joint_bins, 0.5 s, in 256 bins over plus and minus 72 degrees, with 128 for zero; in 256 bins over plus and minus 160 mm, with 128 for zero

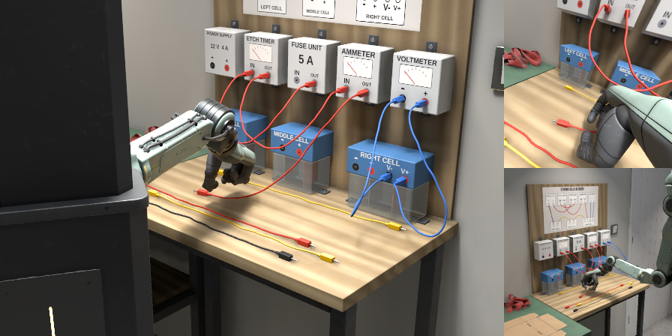R joints 54 3 98 19 -61 4, 472 -368 38, 30 18 -94, 59 -81 3, 9, tips 23 36 128, 24 76 131, 8 52 90, -13 48 80. Torso joints 758. Base. Camera -955 -41 592, 91 -26 -33, -27 -96 0

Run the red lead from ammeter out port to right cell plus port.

123 130 125 123 130 139 19 128 128 128 128 128 128 128 128 128 128 128 128 128 128 128 128
